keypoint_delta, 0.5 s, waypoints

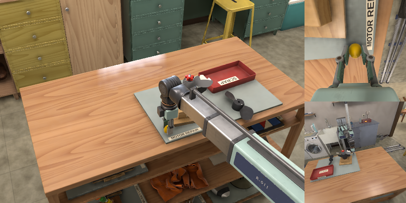R 81 1007 998, 0 100 0, 36 0 -93, 30. Base. Camera 1044, 1 65 76, 100 -1 0

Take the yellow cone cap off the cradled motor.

R500510500494500515506500485
